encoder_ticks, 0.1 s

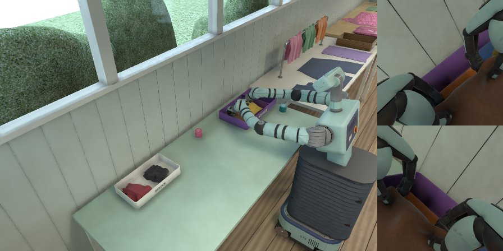R joints 85 27 -51 51 70 -61 55, 750 -51 59, 6 25 -97, 99 10 9, 5, tips 15 34 103, 17 52 105, 4 51 104. L joints 90 28 -62 50 76 -56 57, 751 41 58, 6 -24 -97, -99 10 -9, 5, tips 14 -34 103, 17 -52 105, 4 -52 104. Torso joints 158. Base. Camera -154 1564 1267, 53 -60 -59, -77 -64 -5
3020,2357,1470,2631,2847,1351,2675,5,15,34,103,17,52,105,4,51,104,3070,2367,1347,2612,2912,1408,2697,5,14,-34,103,17,-52,105,4,-52,104,158,0,0,2048

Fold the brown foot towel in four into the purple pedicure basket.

3020,2357,1470,2631,2846,1352,2676,0,15,47,97,17,41,101,4,47,103,3070,2368,1346,2615,2906,1409,2703,0,15,-46,98,17,-41,101,4,-48,103,158,0,0,2048
